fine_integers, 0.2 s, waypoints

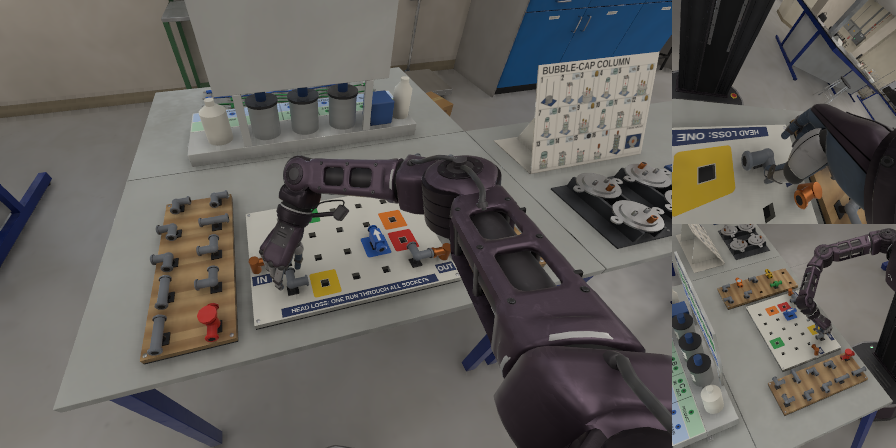R 474 -17 58, -1 1 -100, -70 71 2, 28, tips 13 12 105, 13 67 106, 6 37 61, -8 34 54, -18 33 49. Base. Head -15 47. Camera 128 -22 570, 65 -17 -74, -25 -97 0
47444,-1672,5805,11902,-29011,-245,2753,1254,1175,10458,1251,6687,10578,566,3690,6130,-796,3424,5443,-1786,3295,4919,0,0,0,-2573,8257

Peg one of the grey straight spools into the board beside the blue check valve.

47112,374,8786,10412,-29572,-262,2726,1267,1179,10460,1247,6621,10585,566,3692,6185,-795,3420,5512,-1780,3296,4969,-13,2,1,-2573,8258
